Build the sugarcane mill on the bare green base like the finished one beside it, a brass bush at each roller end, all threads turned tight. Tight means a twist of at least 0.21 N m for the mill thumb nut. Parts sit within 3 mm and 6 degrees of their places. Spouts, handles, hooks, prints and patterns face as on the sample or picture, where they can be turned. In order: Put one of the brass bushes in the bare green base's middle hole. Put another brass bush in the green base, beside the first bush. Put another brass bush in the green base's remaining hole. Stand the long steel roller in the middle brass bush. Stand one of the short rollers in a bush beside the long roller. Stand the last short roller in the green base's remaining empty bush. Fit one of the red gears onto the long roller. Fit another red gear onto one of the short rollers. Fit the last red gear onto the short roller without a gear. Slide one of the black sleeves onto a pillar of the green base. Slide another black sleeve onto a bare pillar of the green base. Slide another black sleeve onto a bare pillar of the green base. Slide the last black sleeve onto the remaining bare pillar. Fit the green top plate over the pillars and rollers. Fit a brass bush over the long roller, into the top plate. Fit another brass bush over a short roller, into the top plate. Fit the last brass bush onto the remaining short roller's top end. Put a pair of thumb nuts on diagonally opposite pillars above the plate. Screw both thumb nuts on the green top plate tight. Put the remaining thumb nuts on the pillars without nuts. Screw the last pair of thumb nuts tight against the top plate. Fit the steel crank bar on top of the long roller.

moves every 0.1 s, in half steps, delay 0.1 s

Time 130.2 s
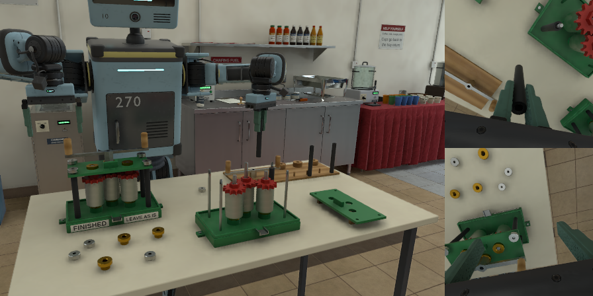C515 R390554483500600500409500459110e320507514 L529564550499600501428500431017e554517623

L434474421500506500500
L434472421498506500500
L432474421498506500500
L433476419
L433478419500504500500
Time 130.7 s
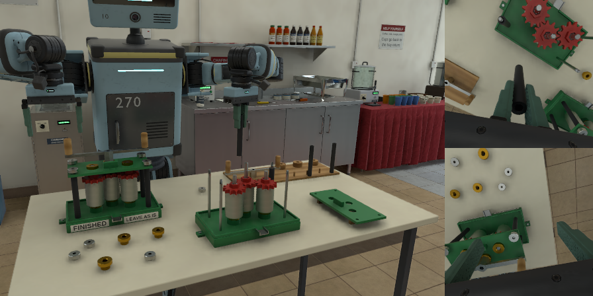C515 R390554483500600500409500459110e320507514 L511557529499600501425500434017e545514597

L433482419500506500500e441480419
L433486419498506500500
L436490424498506500500
L447506438
L461516453500504500500
